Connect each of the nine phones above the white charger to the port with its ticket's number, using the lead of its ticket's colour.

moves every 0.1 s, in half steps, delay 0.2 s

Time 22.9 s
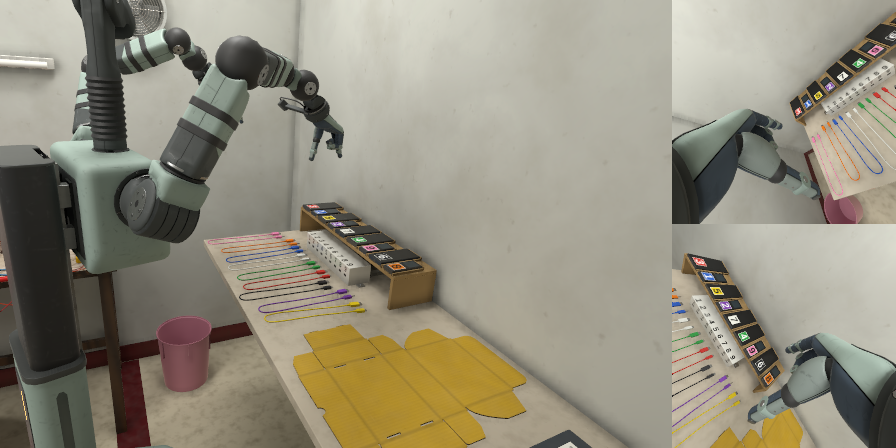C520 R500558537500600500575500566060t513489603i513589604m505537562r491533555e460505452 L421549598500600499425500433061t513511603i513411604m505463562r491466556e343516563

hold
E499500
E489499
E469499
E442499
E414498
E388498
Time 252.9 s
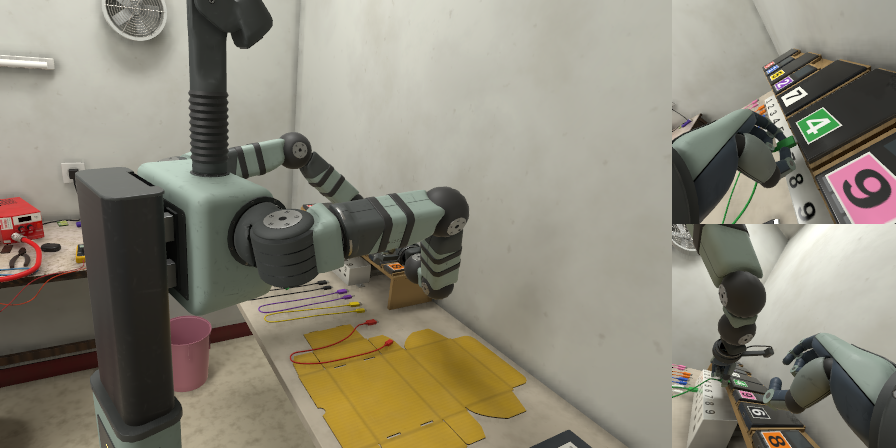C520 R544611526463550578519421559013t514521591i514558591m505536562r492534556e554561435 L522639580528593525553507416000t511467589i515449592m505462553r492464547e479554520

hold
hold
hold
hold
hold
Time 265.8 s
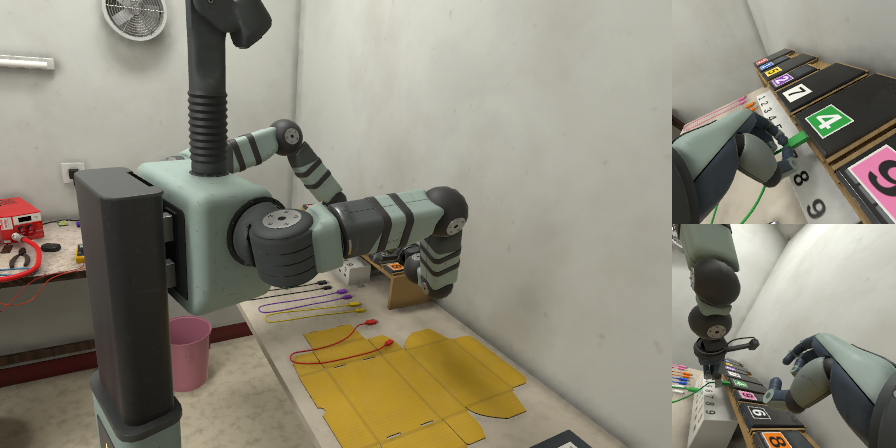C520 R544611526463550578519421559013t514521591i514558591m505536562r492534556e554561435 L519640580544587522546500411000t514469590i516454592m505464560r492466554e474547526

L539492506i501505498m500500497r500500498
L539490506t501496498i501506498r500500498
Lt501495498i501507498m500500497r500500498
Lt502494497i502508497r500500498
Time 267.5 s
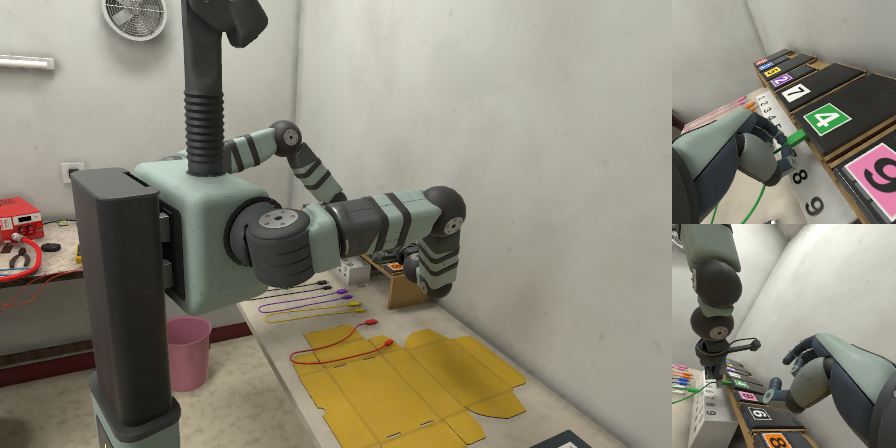C520 R543610526463550578519421559013t514521591i514558591m505536562r492534556e554561435 L520640579544587522546500411000t514467589i516454590m506462553r492464547e474548525

L538494508
hold
L538488508
hold
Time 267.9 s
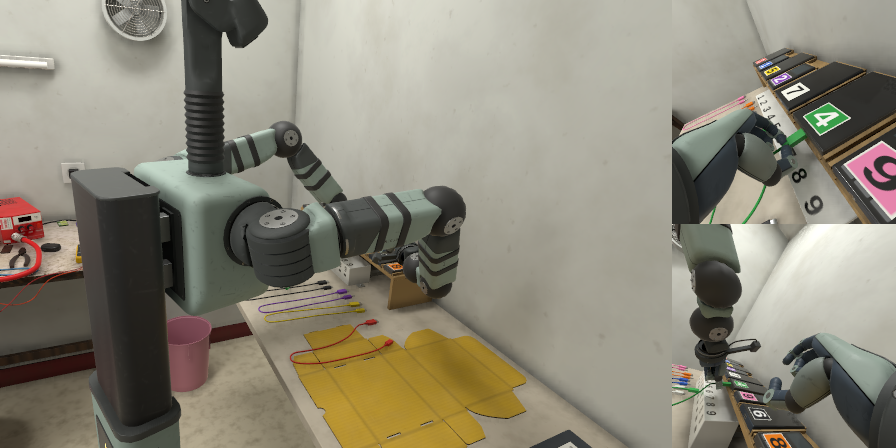C520 R543610526463550578519421559013t514521591i514558591m505536562r492534556e554561435 L520641579544587522546500411000t514467589i516454590m506462553r492464547e474548525

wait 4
L538490510
hold
L537490512
Lt501495498
L538488510
L538486508i501507498
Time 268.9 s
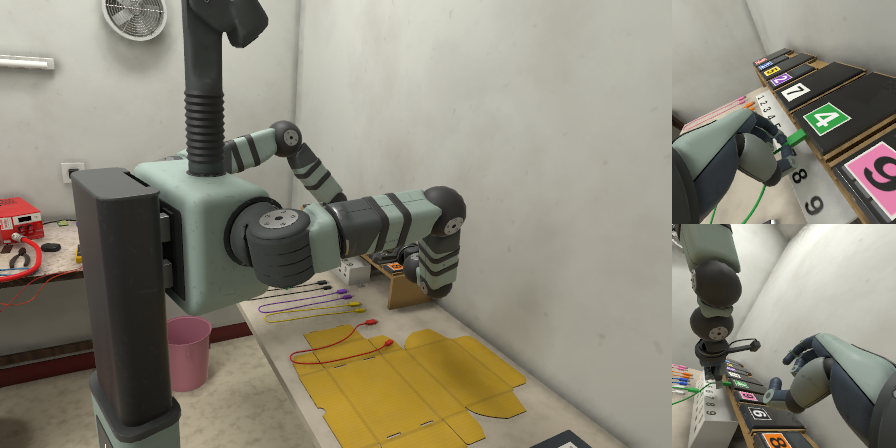C520 R543610526463550578519421559013t514521591i514558591m505536562r492534556e554561435 L520640579544587522545500411000t514467589i516454590m506462553r492464547e474548525

L541488507
L542492505
L539496506
L538496508t502494497i502508498
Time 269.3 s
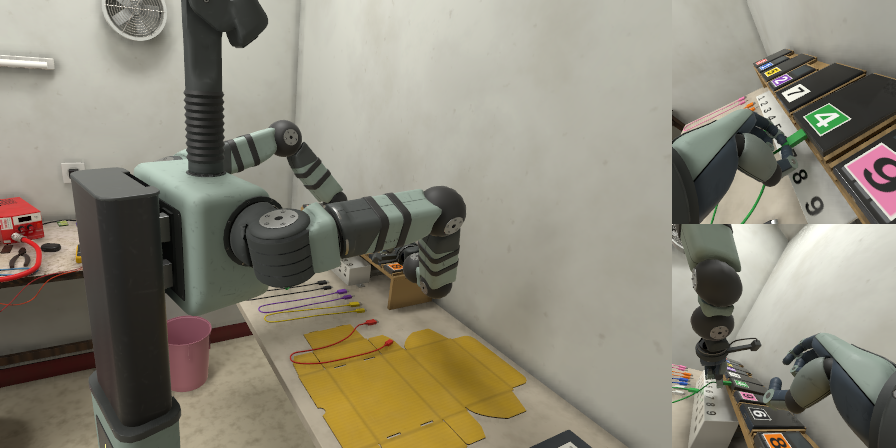C520 R543610526463550578519421559013t514521591i514558591m505536562r492534556e554561435 L520640579544587522546500411000t514467589i516454590m506462553r492464547e474548525

L538492510t502493497
hold
L540486509i500509498
hold
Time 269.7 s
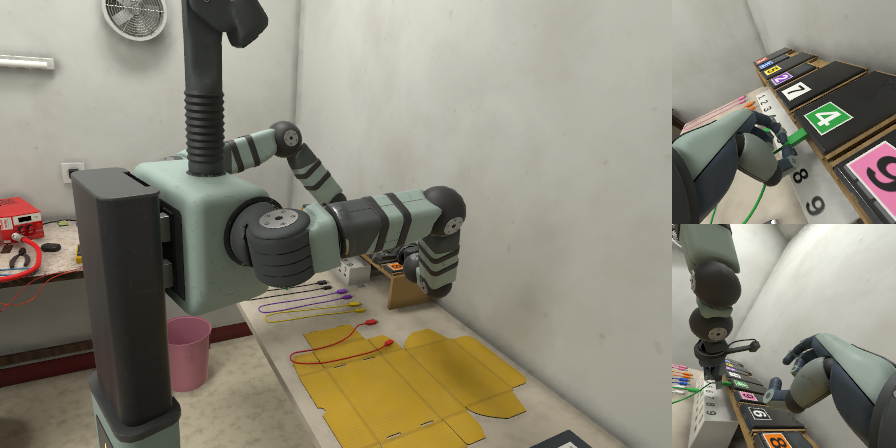C520 R543610526463550578519421559013t514521591i514558591m505536562r492534556e554561436 L519640580544587522546500411000t515467589i518456589m506462553r492464547e474548525

Lt501491497
L544494502t501491497i498503501
hold
L542494501t501492498i499501502
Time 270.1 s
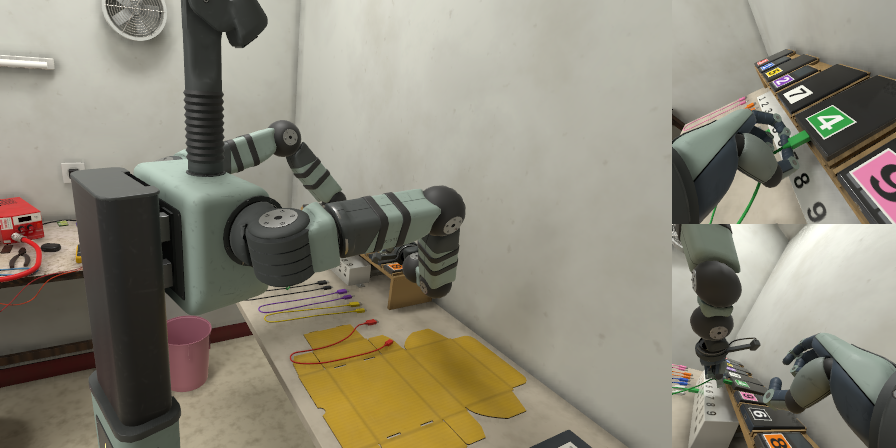C520 R543610527463550578519421559013t514521591i514558591m505536562r492534556e554561436 L519640581544587523546500411000t514469589i518461586m506462553r492464547e474548526

L538500505t502494498
Lt502497499i500501502
L538498505t502499500i500500503
L537494507t501500500i499499503m500500501r500500501
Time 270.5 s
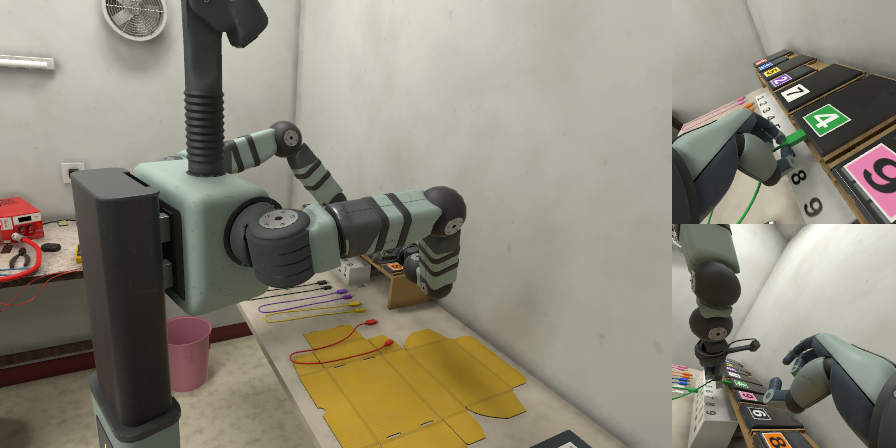C520 R543610526463550578519421559013t514521591i514558591m505536562r492534556e555561435 L520641580545587523545500411000t513466589i517458587m506462553r492464547e474548525

L536494509m500500502r500501502
L536492509t501500500i499499503m500501503r500501503
L537490507t501499500i499500503
L538490505i500501503
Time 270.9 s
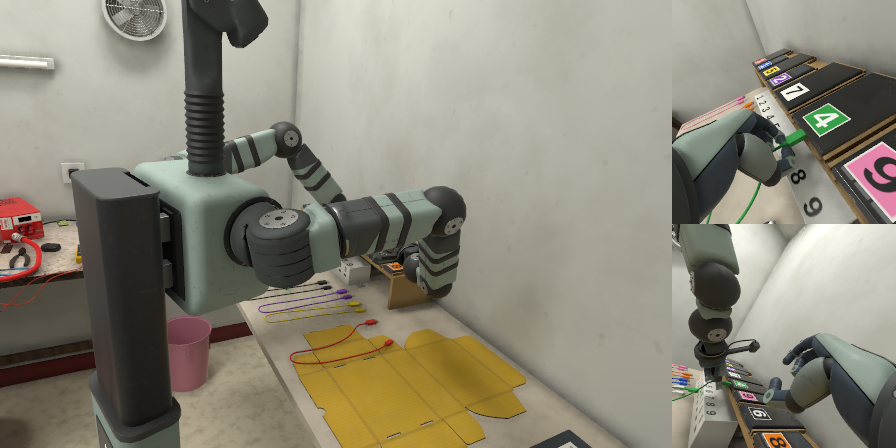C520 R543610526463550578519421559013t514521591i514558591m505536562r492534556e554561435 L520641580545587522545500411000t514467589i516457588m506462554r492464548e474549526

L539494502t501498499
L539496502
L538498505r500500499
L537496507t501499500
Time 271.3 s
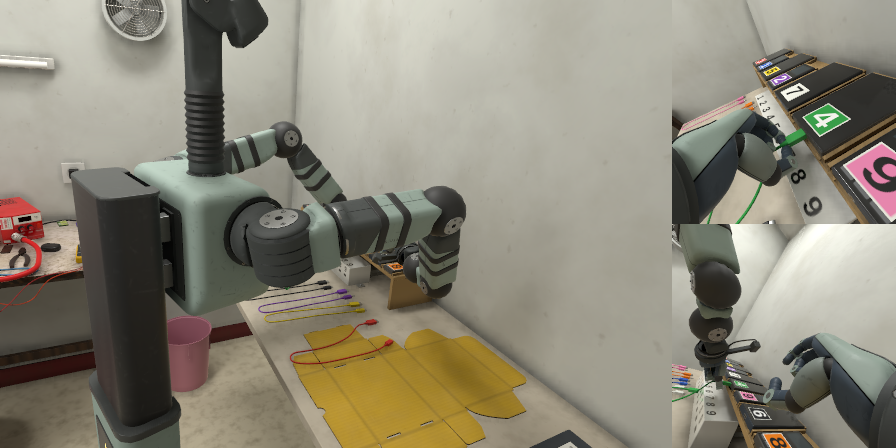C520 R543610526463550578519421559013t514521591i514558591m505536562r492534556e554561435 L520641579545587523546500411000t514466589i516456588m506463556r492465550e474549525

L537494507
L537492507t501500500r500500501
Li500500503
Lm500500501
hold
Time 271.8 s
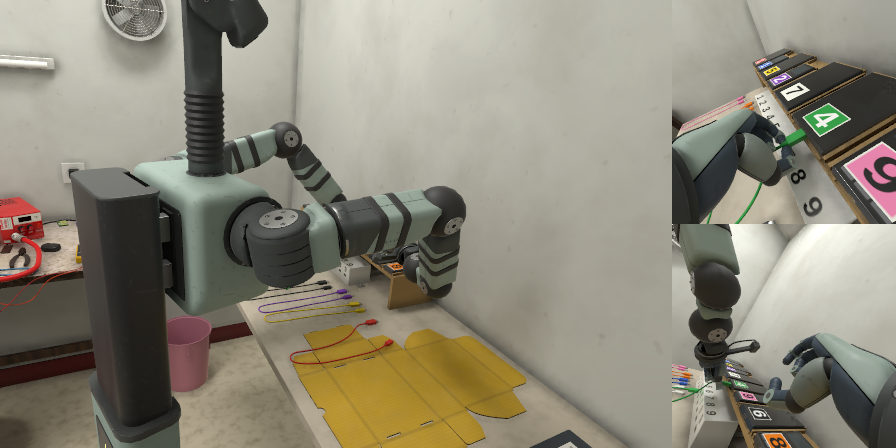C520 R543610526463550578519421559013t514521591i514558591m505536562r492534556e554561435 L520641580545587522546500411000t514467590i516456588m506463556r492465550e474549525

Li500501503
L537492507t501499499
L536490509
hold
L536490509
L535490511
L534490513
hold
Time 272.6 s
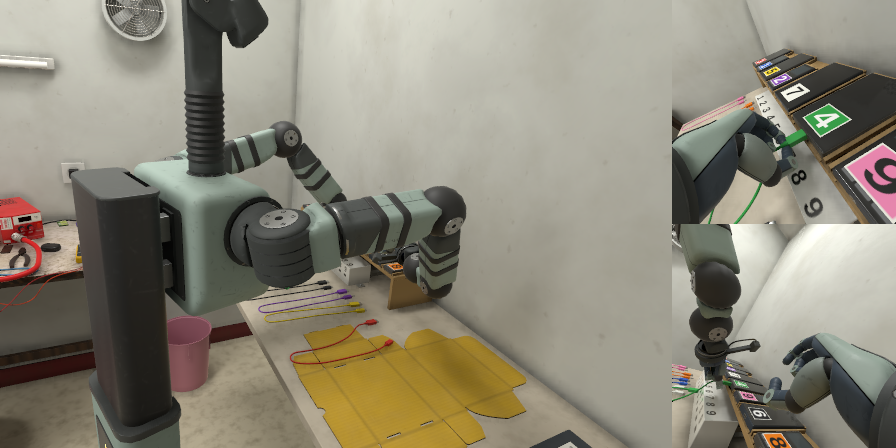C520 R543610526463550578519421559013t514521591i514558591m505536562r492534556e554561435 L520640580545587522545500411000t514467589i517457588m506464556r492465550e474548526

L536490509
L538490505t501499500i499499503
L538492504
L538496504m500500501
L537498507t501498500
